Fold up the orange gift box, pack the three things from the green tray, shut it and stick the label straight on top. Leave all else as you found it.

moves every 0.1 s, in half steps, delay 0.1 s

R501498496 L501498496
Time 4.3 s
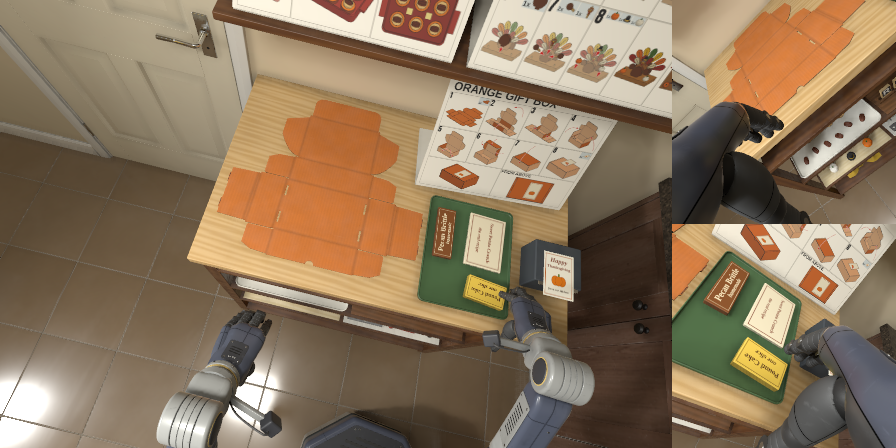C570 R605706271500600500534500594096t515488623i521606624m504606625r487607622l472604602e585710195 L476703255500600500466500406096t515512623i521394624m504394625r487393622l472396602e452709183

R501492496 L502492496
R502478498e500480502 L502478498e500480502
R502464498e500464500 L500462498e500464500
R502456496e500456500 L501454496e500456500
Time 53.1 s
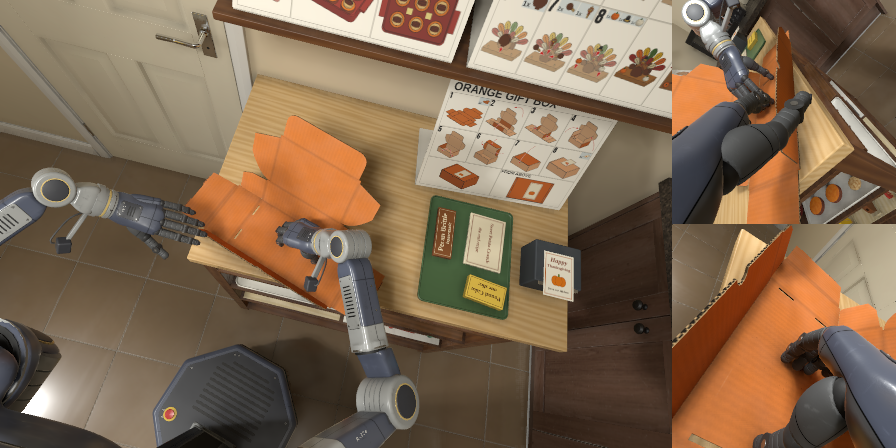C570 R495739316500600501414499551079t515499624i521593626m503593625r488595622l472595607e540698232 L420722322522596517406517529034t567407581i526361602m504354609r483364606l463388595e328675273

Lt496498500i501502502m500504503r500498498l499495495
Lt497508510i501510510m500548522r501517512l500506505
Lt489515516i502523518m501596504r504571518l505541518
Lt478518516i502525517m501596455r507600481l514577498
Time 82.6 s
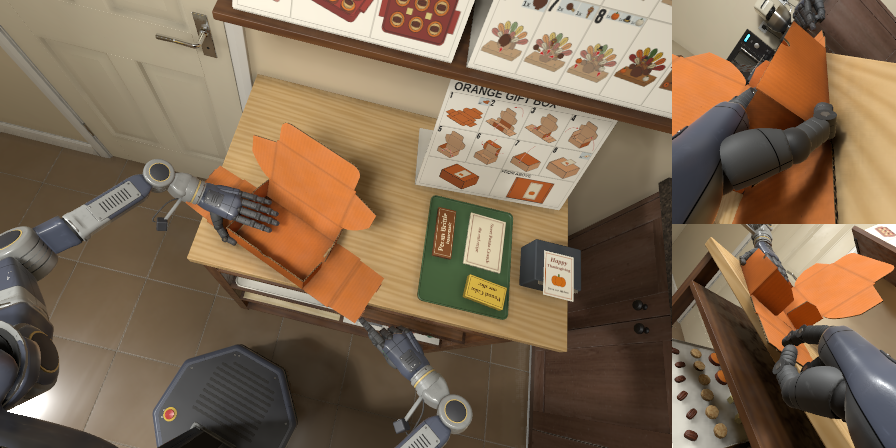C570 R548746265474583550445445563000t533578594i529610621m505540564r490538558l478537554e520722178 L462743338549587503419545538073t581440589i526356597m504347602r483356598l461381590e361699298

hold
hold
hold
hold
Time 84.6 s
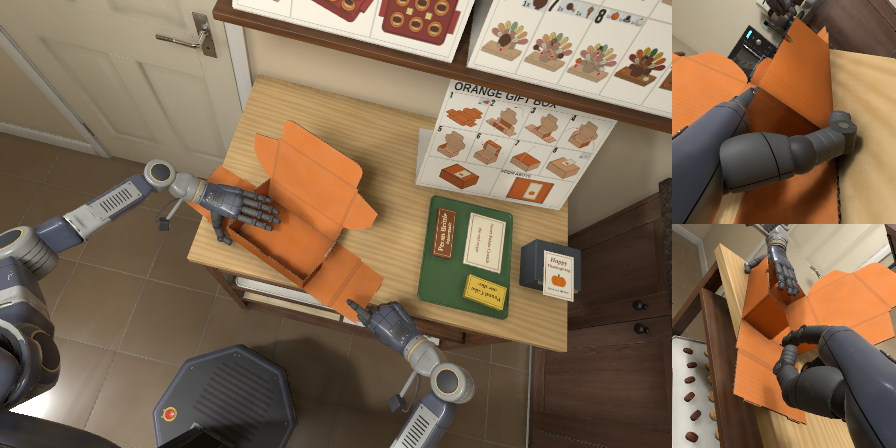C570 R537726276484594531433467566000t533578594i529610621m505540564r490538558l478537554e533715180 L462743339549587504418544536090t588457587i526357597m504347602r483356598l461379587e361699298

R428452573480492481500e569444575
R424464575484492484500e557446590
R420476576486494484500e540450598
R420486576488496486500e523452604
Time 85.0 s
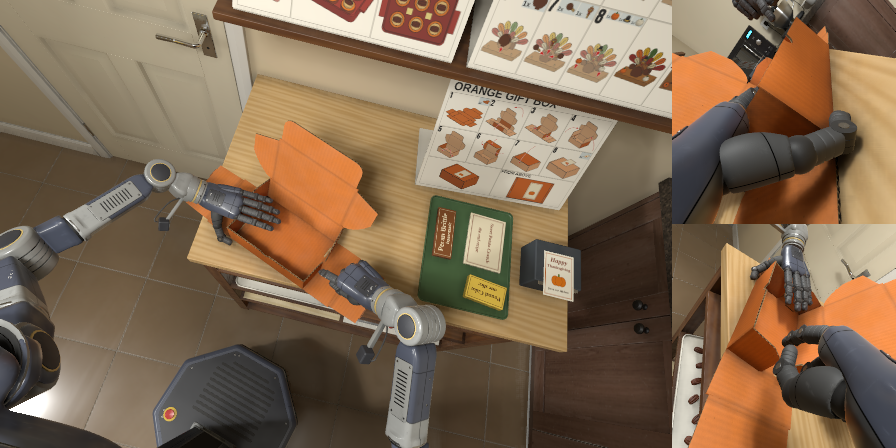C570 R521717292496599517425486565000t533578594i529610621m505540564r490538558l478537554e548703197 L462743339549587504418544536090t588457587i526357597m504347602r483356598l461378587e361699298

R420492576487496488500e508454608
R421504577489496489500e494460608
R426522571491498489500e479472596
R449558548493498493500e473502555
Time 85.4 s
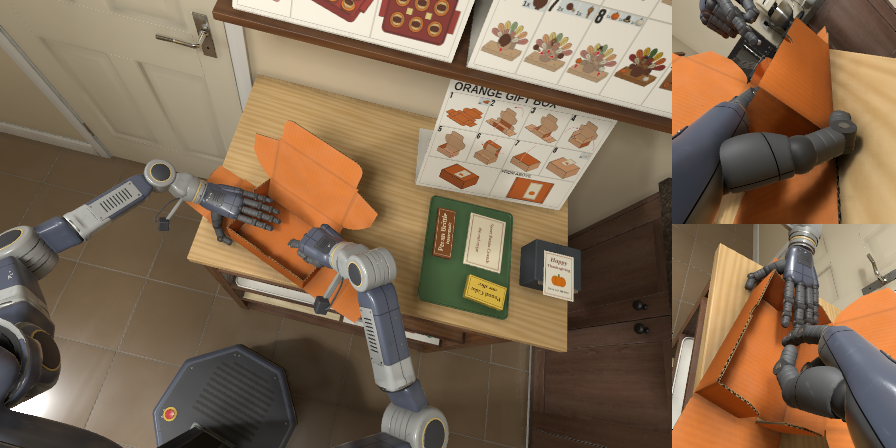C570 R504716308506600507422500563000t533578594i529610621m505540564r490538558l478537554e550692221 L462743339549587504418544536090t588457587i526357597m504347602r483356598l461378587e361699298

R475588525e474528515
R493590509500500500500
R500574500 L496520499506502499500
R500556498 L493504495498502504500
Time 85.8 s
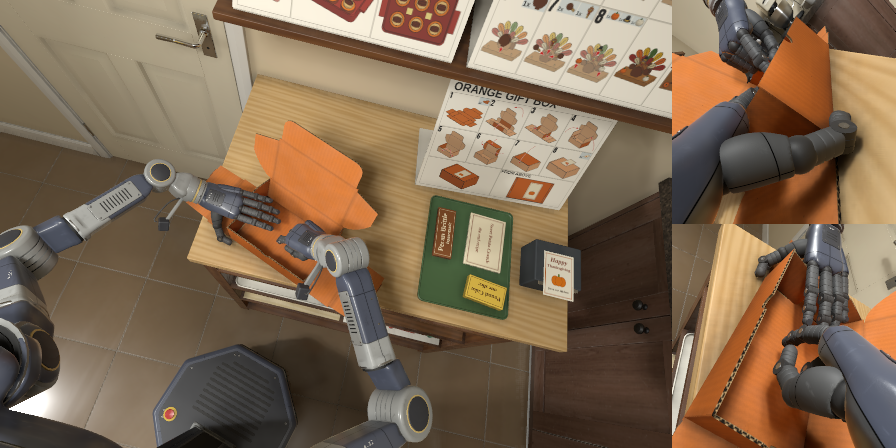C570 R499733313508600504422504562000t533578594i529610621m505540564r490538558l478537554e545696228 L462743339549587504418544536091t588457587i526357597m504347602r483356598l461378587e361699298

R500538500 L491486489487502506500l498497496
R500520498 L492466487481502508500t501507501i500501501
L492454487475502509500t502503498i500500501l498497496
Ri499499500 L494460497470504510500t503501497l499497496e514462534
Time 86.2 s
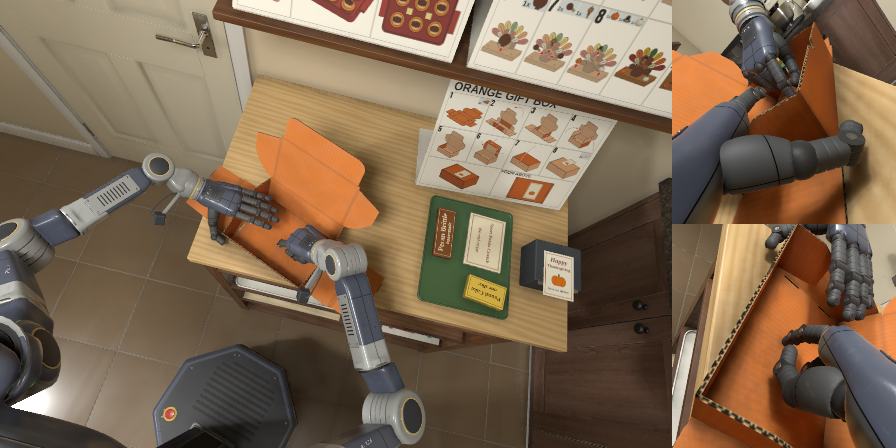C570 R499739313507600505422502562000t533578594i529611621m505540564r490538558l478537554e543700225 L461738336543590492416544531096t590468590i526357598m504347602r483356598l460376584e361696300

Ri500498501 L496472514470506512500t503500497l500499498
L497480524470508512500t502500498l501500500
Ri500497501 L499484524471508508500l501502503
L500490514483504504500i500500499l501502503
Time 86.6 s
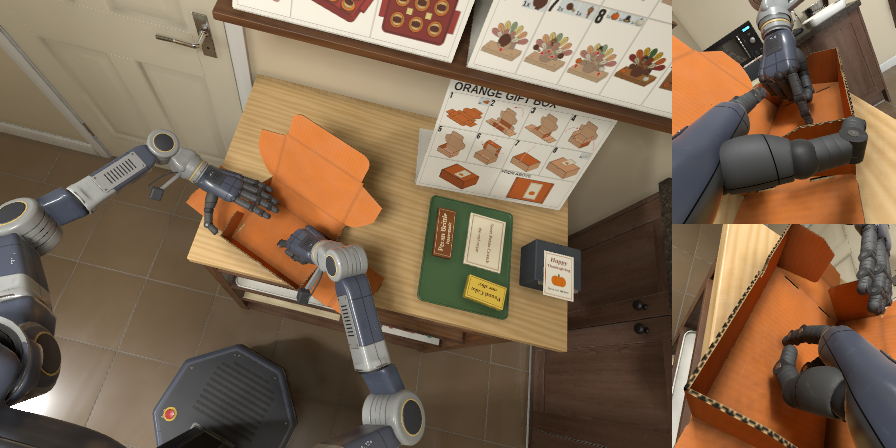C570 R499739313507600506422502563000t533578594i529611621m505540564r490538558l478537554e543701225 L459732339535589469413543525096t594468586i526357598m504347602r483356598l460375582e367688308

hold
L498498498500500502500l500500499
Ri500497502 Ll500500499
Ri500496502 Ll500501500
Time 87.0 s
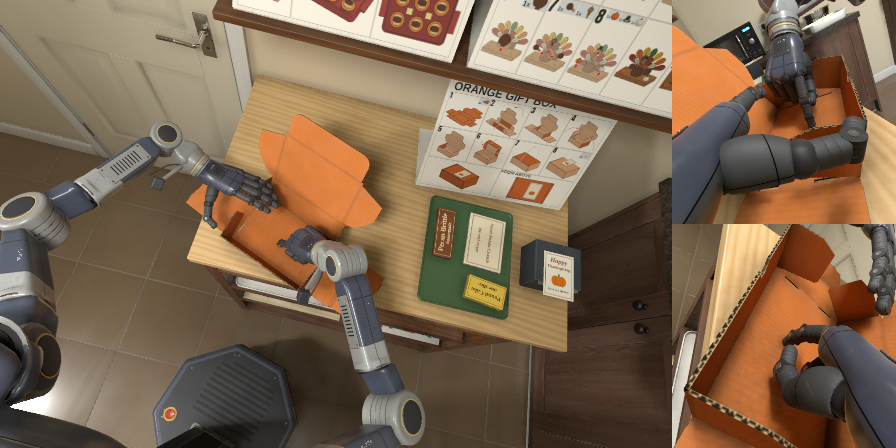C570 R499739313507600506422502563000t533578594i529611621m505540564r490538558l478537554e543701225 L459731340533587465413543524096t594468586i526357597m504347602r483356598l460377585e371687311

L502504500
R500512498497500496500i500497501 L511514509l500500501
R500516498 L518522516498500500500
Ri500496501 L515528512
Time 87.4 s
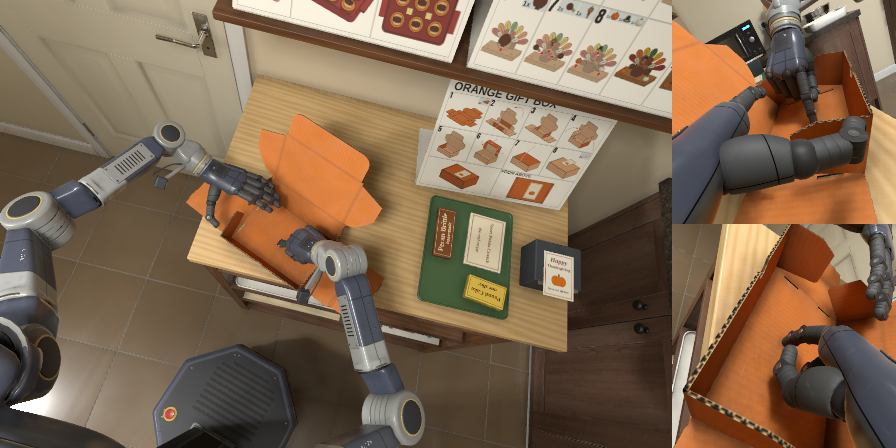C570 R499739314507600506422502563000t533578594i529611621m505540564r490538558l478537554e543701225 L461733341533587464413543524096t594468586i526357597m504347602r483356598l460377585e373687311

R501516496 L506528503
L497520492e500504498
Ri499495502 L490516483l500500499
L487518476502500500500l499500499
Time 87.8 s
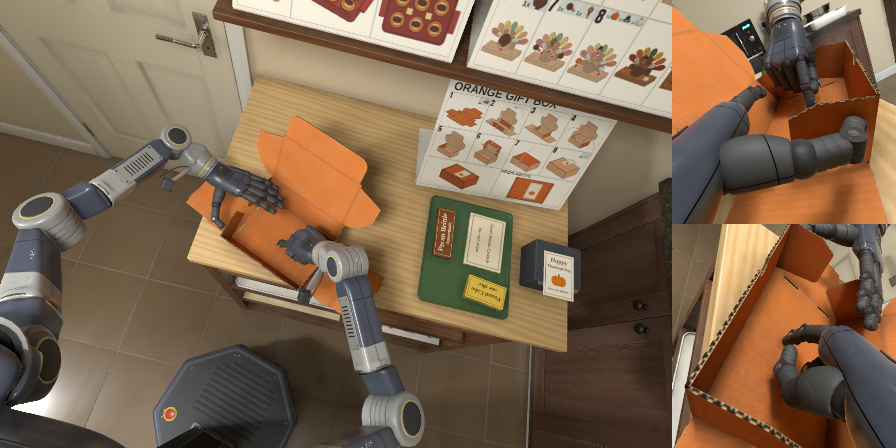C570 R499740313506600506422500563000t533578594i529611621m505540564r490538558l478537554e543701225 L462738341534587464413543524096t594468586i526357597m504347602r483356598l461375583e377689312

Ri499494502 L489518472l498501501
L489516474502500502500l498504504
L489516476l498506507
Ri500494503 L494512485l498506507
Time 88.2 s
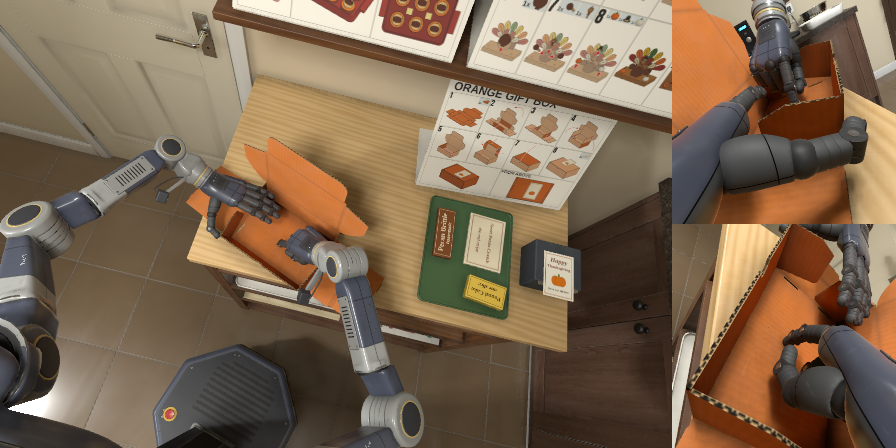C570 R498740313506600506422500563000t533578594i528611621m505540564r490538558l478537554e543701225 L460740336535588467414544525096t594468586i526357597m504347602r483356598l460376583e371691308

Ll498503504
L498508498498500504500l499503504
L498510498l501503504
Lt507507494l502504505
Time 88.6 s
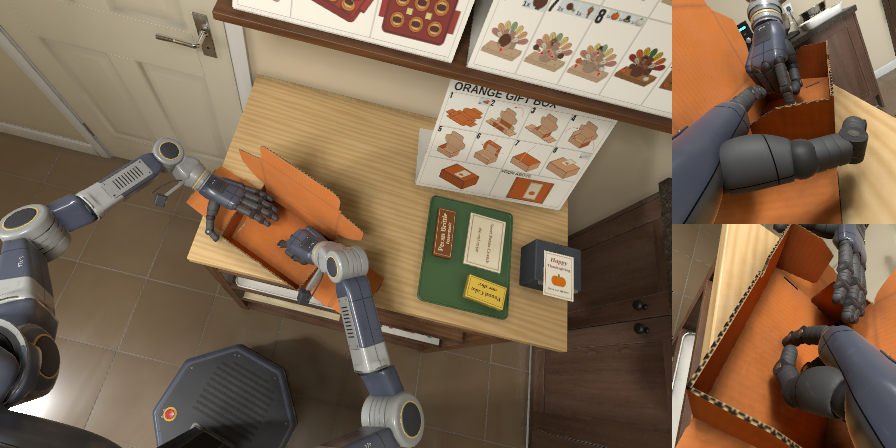C570 R499740313505600506422500563000t533578594i529611621m505540564r490538558l478537554e543701225 L459740335535588468414544525096t594468586i526357597m504347602r483356598l459377584e369692307

Lt502496497l503504505
Lt493480501l503505506
Lt489476504
Ri500493502 Lt487477503l500505505
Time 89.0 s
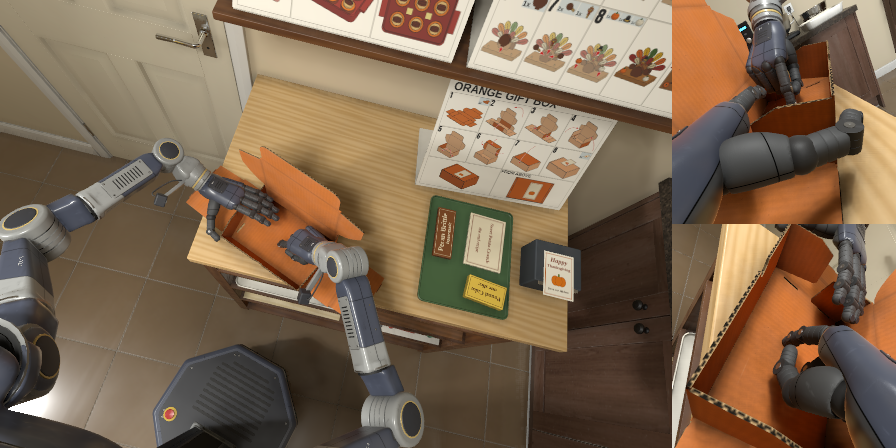C570 R499740313505600506422500563000t533578594i529611621m505540564r490538558l478537554e543701225 L460740335536588468414544525091t593458585i526357597m504347602r483356598l462377586e369692307

Lt486478501l498503503
Ri500495501 Lt484478500l497502501
Ri500494502 Lt483480498l496501500
Lt482481496l496501500
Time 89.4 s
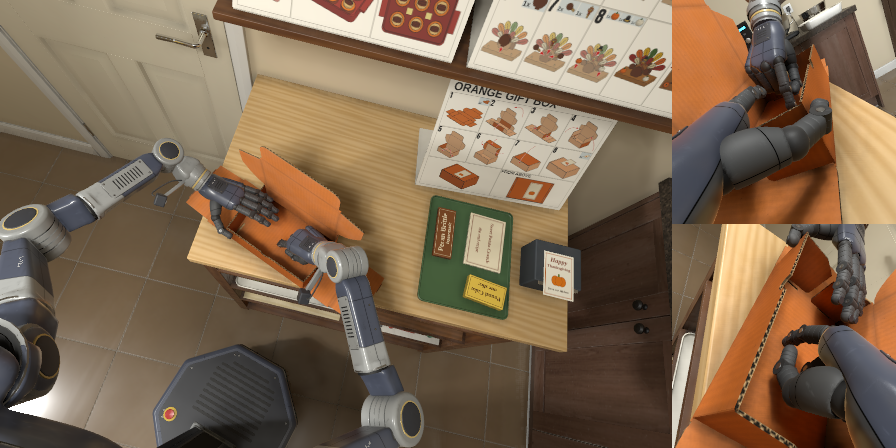C570 R498740313505600506422500563000t533578594i529610621m505540564r490538558l478537554e543701225 L459740335535588468414544525066t579433587i526357597m504347602r483356598l460378585e369692307

Ri500493502 Lt486486497l498500501
Lt490492498l502503504
hold
hold
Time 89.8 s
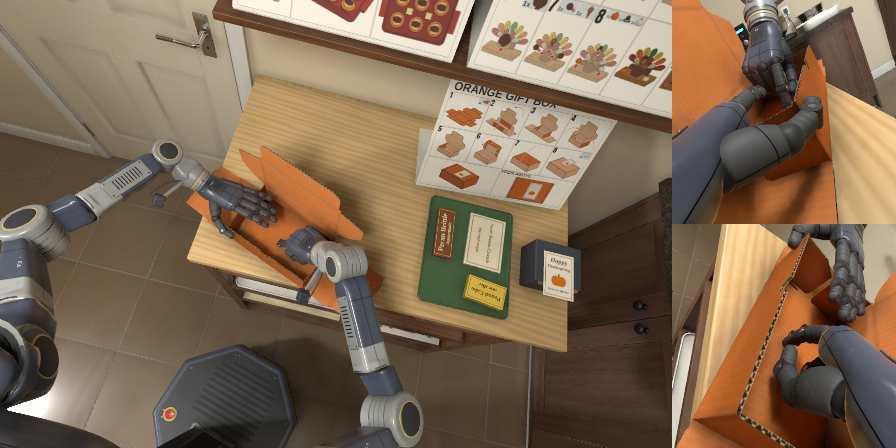C570 R498740314506600506422500563000t533578594i528610621m505540564r490538558l478537554e543701225 L459740335535588468414544527061t576428587i526357597m504347602r483356598l457376583e369692307

Ri501493502 L507512505502496500500
L509516507511496493500
Ri500492503 L511518509515496492500e499510494
Ri501493503 L513520512517496492500t500508505l503499500e499508494
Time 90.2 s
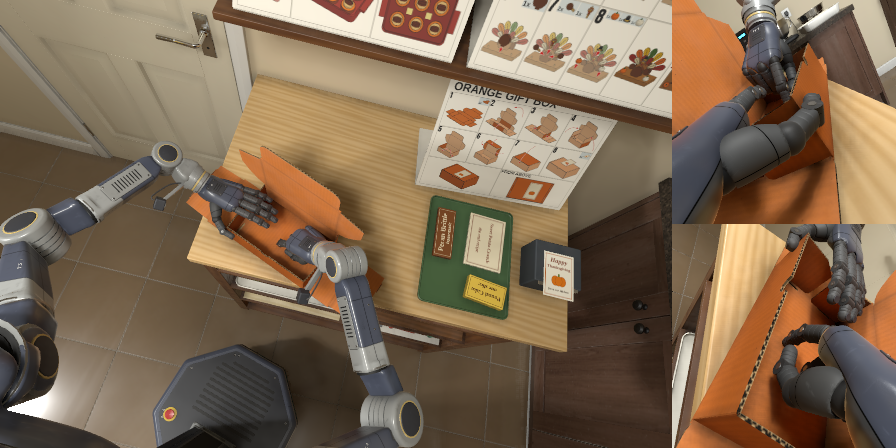C570 R498740314506600506422500563000t533578594i528610621m505540564r490538558l478537554e543701225 L460741336540588473417547529061t577427584i526357597m504347602r483356598l459379586e369694306

Ri501492503 L512520514517498492500t501514508l505500501
Ri501493503 L510522513519498490500t500514509l505500502
L509522511519498490500t499513507
L509520511517498492500t497507505l499502503
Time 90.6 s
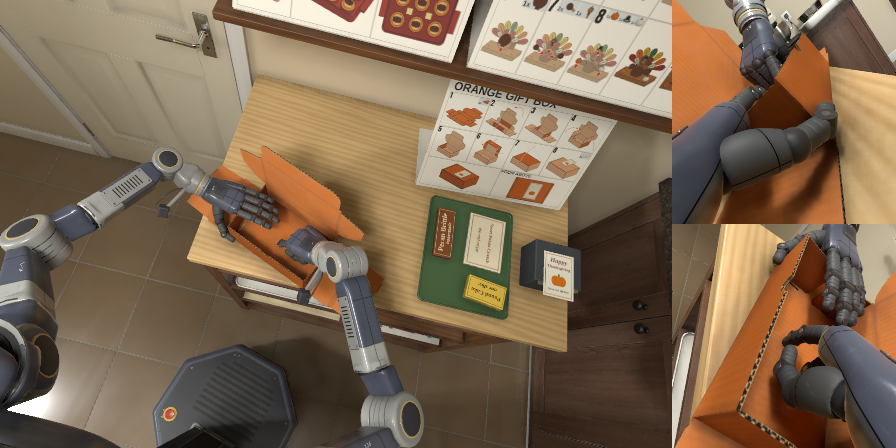C570 R499740314506600506422500563000t533578594i529610621m505540564r490538558l478537554e543701225 L463744338548587487421550536076t583442589i526357597m504347602r483356598l463376584e369697304

L505520509511498495500t495500504l496504504
hold
Ri502493502
Lt496497501l500497496
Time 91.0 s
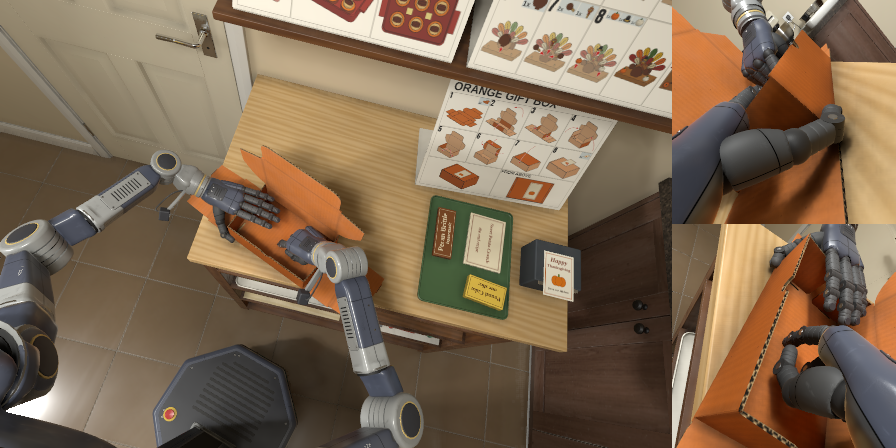C570 R498740313506600507422500563000t533578594i528611622m505540564r490538558l478537554e543701225 L463744339551585491422551538080t586446589i526357596m504347602r483356598l460380588e368699302

Lt504504500l499496495
Ri502492502 Lt500498499l500496495
Lt501501499l500497496
L502520502t502504499l501500499
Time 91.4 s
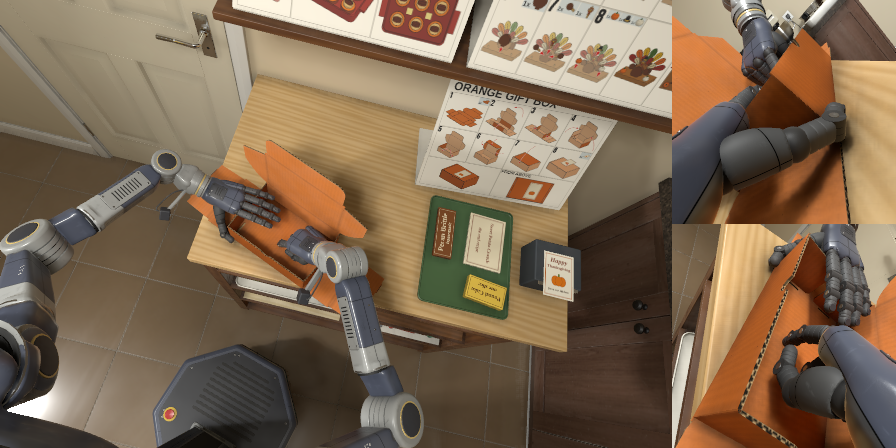C570 R499740313506600507422500563000t533578594i529611621m505540564r490538558l478537554e543701225 L463744340551585491422550538080t589447588i526356596m504347602r483356598l459375582e368699302

Lt502505501l501502502
Ri502491503 Lt500505502l501503504
Lt497496501l500503504
Lt496493500l500503504
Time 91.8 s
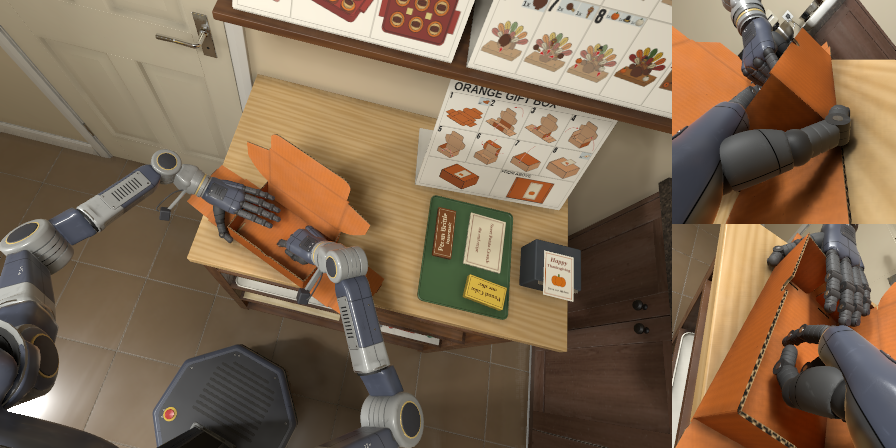C570 R498740314506600507422500563000t533578594i529610621m505540564r490538558l478537554e543701225 L463744340552585492422550538085t590452588i526356596m504347602r483356598l460377584e368699302

Lt495490500l499503504
Lt495491500l499503504
Ll499502503
Lt497497501l499501501
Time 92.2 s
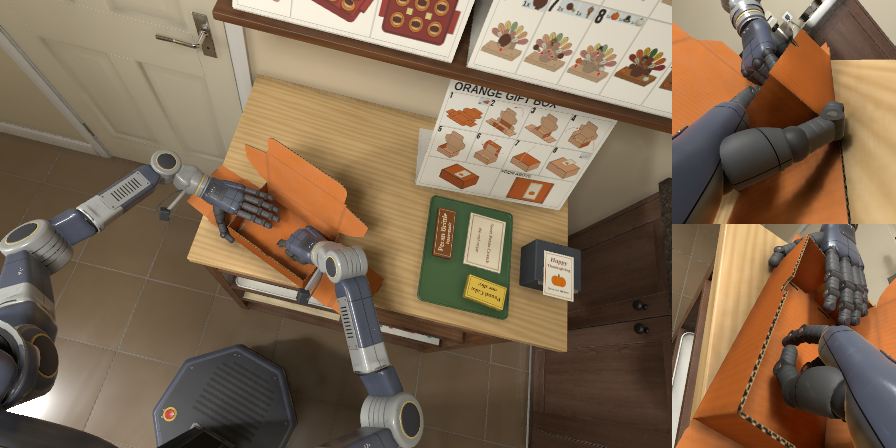C570 R498740314506600507423500563000t533578594i529610621m505540564r490538558l478537554e543701225 L463744340552585492423550539079t588445588i526356596m504347602r483356598l459378587e368699302

Ri502491503
hold
hold
hold
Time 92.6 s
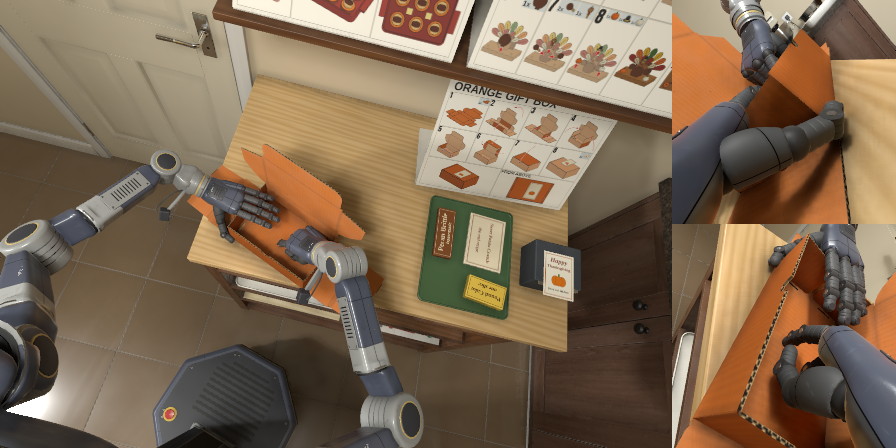C570 R498740314506600507423500563000t533578594i529610621m505540564r490538558l478537554e543701225 L463744340552585493423551539079t588445588i526356596m504347602r483356598l460379588e368699302

L501522504502498502500
R501510496 L503522504
R501486496 L503524504502500502500
R500454498e516470518
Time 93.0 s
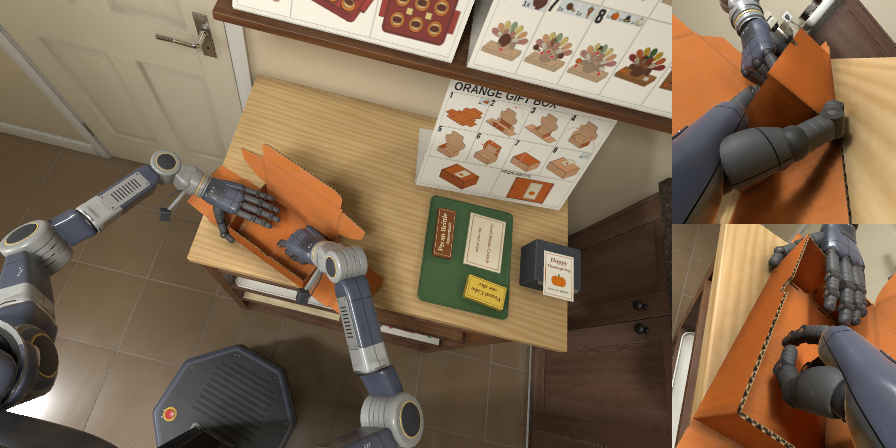C570 R498739313506600506422501563000t533578594i529608622m505540564r490538558l478537554e543701225 L463744340552585494423550539079t589445587i526356596m504347602r483356598l459379588e368699302

R502420502499500496500i500499500e521456521
R506406497500502500500i499506498e522454517
R523414479502502502500i498507498
R544432459505502507500i499505498
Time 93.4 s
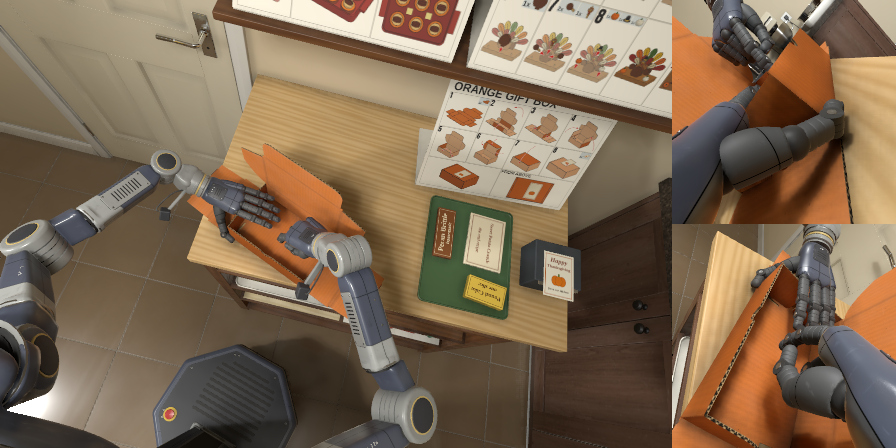C570 R499722312508600506423502564000t533578594i530606623m505540564r490538558l478537554e547693228 L464744340552585494423550540079t589445587i526356596m504347602r483356598l459379588e368699302

R562464443509504509500
R574492431511504511500i500501500
R576504427511504511500e500540395
R576508427511504511500e489538398
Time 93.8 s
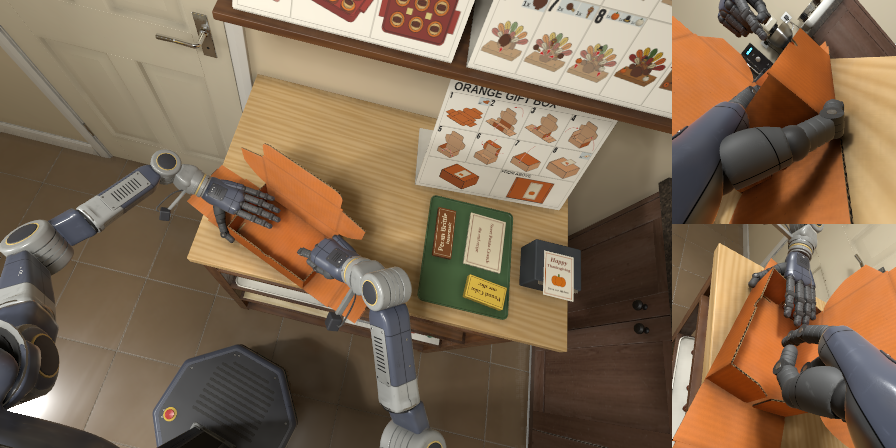C570 R513715299501599513425492566000t533578594i529610621m505540564r490538558l478537554e551697213 L464744340552585494423550540079t589445587i526356596m504347602r483356598l459380588e368699302

R574518429512504514500e472544402
R572526431514504516500e458548408
R571538433516506516500
R569546434516508516500 Lt497499502l500497496
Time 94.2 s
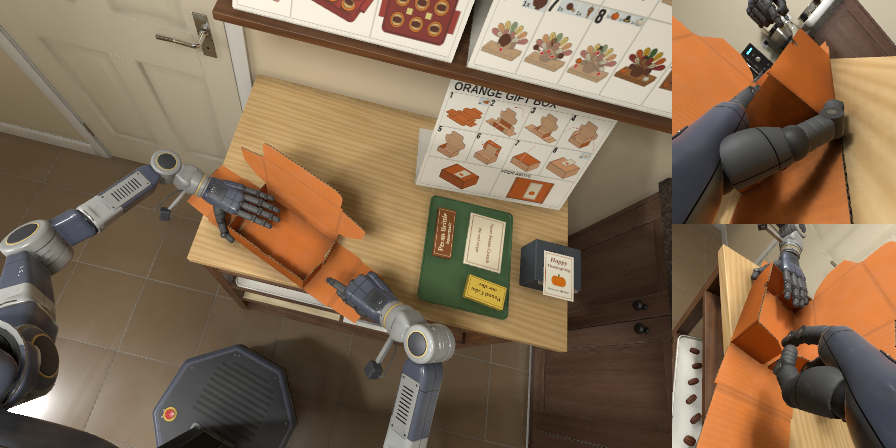C570 R529719283491597524429476566000t533578594i529610622m505540564r490538558l478537554e545706190 L464744340552585494423550540079t589445587i526356596m504347602r483356598l459379588e368699302

R565552436518508518500 Lt498503504l501497496
R562560440518508518500 Lt498507505l501497496
R555574451518508516500e447530477 Lt498511507l500497496
R545582464516508516500e457524488 Lt498512507l499497496
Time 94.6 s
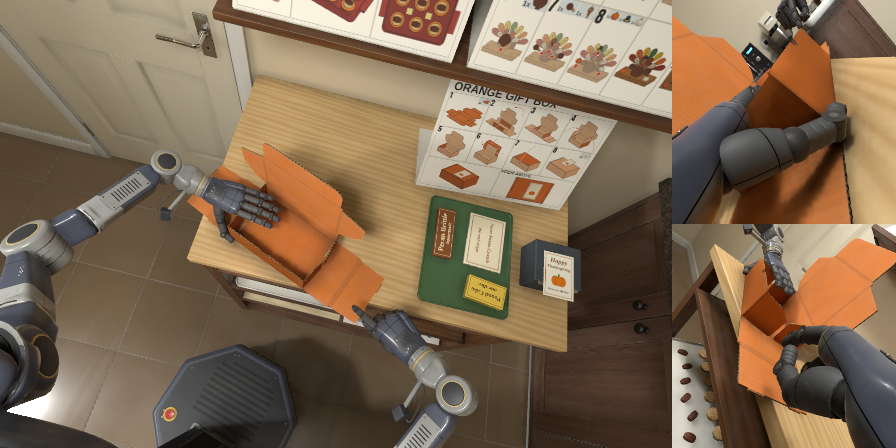C570 R543731269480590540438457566000t533578594i529610622m505540564r490538558l478537554e529717178 L464744340552585494423550539083t590450589i526356596m504347602r483356598l461378586e368699302

R531580478514506514500e470518500 Lt498508505l498497496
R520568486511504509500
R511538495506502503500
R504512501 Lt502504500
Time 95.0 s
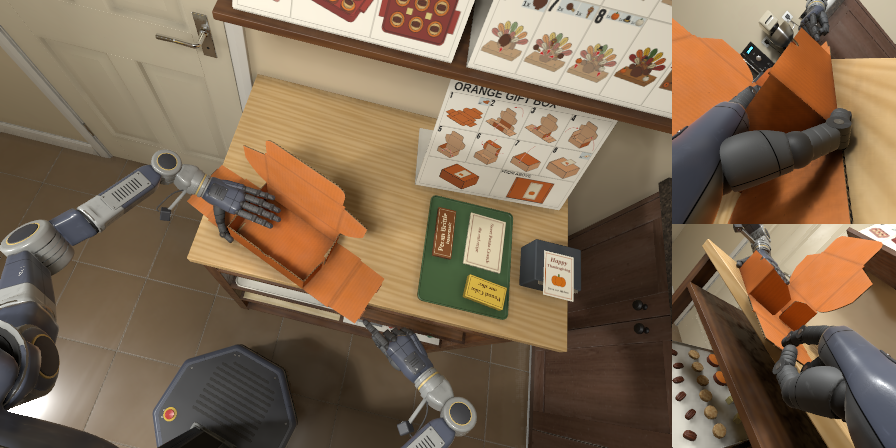C570 R549746264473582550446444563000t533578594i529610622m505540564r490538558l478537554e522722178 L464744340552585493423550539087t590454590i526356596m504347602r483356598l459375582e368699302

R500502502498500500500 Lt503503499l499498497
Lt503503498l499498496
Lt503502497l499497496
Lt503502497l500497496
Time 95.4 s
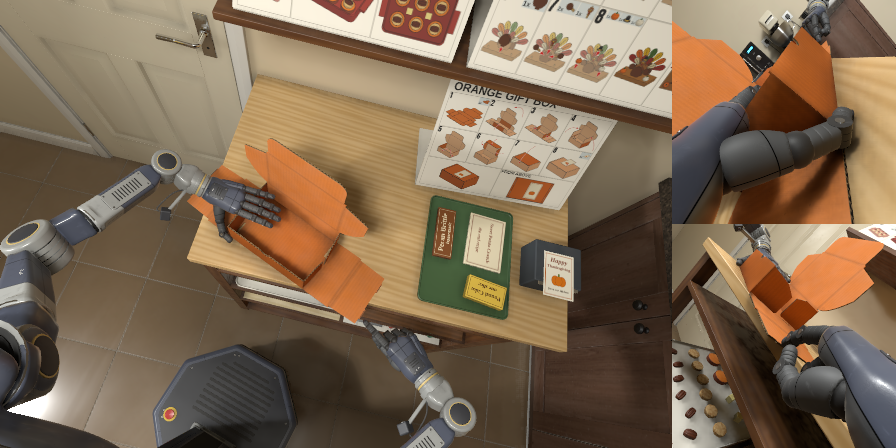C570 R549747265474583550446445563000t533578594i529610622m505540564r490538558l478537554e522722178 L464744340552585493423550539089t592455588i526356596m504347602r483356598l458373580e368699302

R500504502502500500500 Ll501499498
R498522504510500503500 Lt500502501l501503504
R495542505517498508500 Ll501503505
R490548513519496509500 Lt499501502
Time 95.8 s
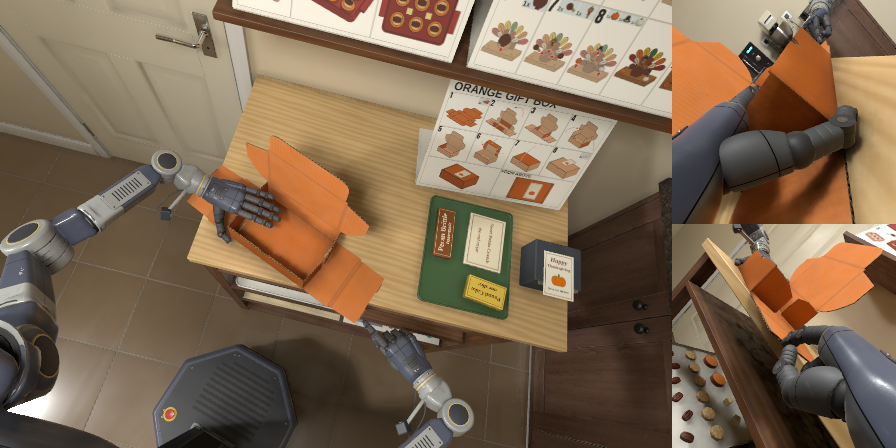C570 R549750265472579554447440560000t533578594i529610622m505540564r490538558l478537554e521722178 L464744340552585494423550539091t594457587i526356596m504347602r483356598l459374581e368699302

R483544520517496508500 Lt499502502l499499498
R478526527509498505500 Lt499503502l499498497
R476502531504498502500 Lt499504502l498498496
R483472524498496502500e506496501
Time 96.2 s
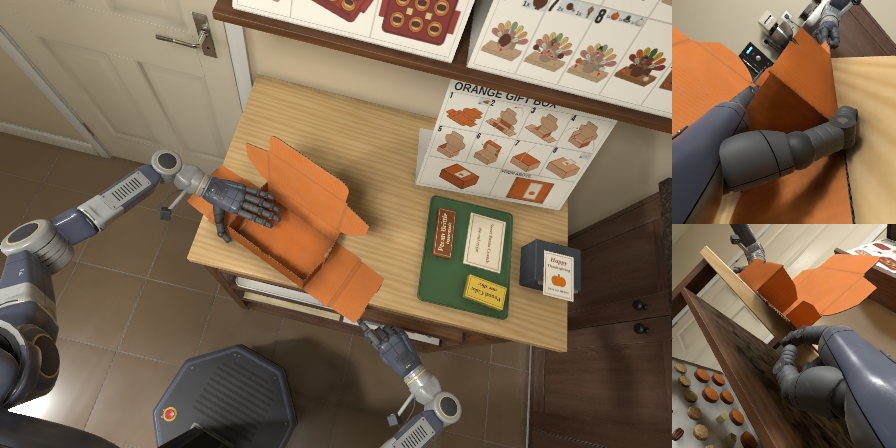C570 R545757270466572561449432552000t533578594i529610622m505540564r490538558l478537554e520724183 L464744340552585494423550539091t594457587i526356596m504347602r483356598l459373580e368699302

R492450513494492501500e519490494 Lt500504501l500502503
R495440507488490500500e527486493 L500522500l501501501
R493440511484488498500i500501499 Lt500504502
R488440515480486495500 Lt499504503l500499499
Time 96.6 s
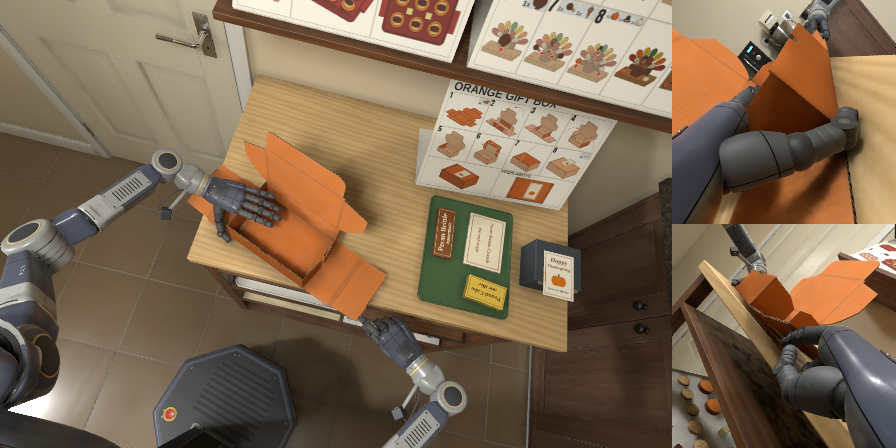C570 R543746273462575554446435553000t533578594i529609622m505540564r490538558l478537554e523722183 L464744340552585494423550539092t594459586i526357596m504347602r483356598l459374581e369699302

R486442518478486495500 Lt499505503l499498496
R483444520481486493500 Lt498505504l498498496
R481444520483488492500e547466512
R481448520487490492500i499501500e541468511
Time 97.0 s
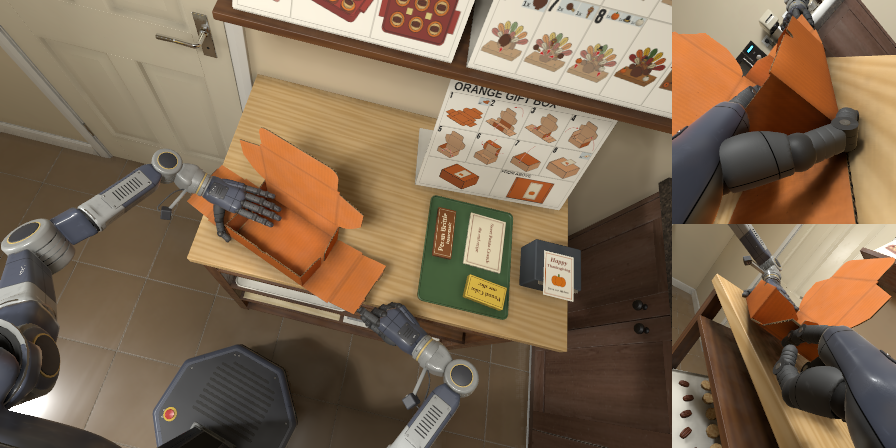C570 R540734276461584537437446556000t533578594i529609621m505540564r490538558l478537554e533716184 L464744341552585493423550539093t594459586i526357596m504347602r483356598l459373579e369699302

R482458518491492495500
R488476513
R495492505i500502499
R498498502500500500500
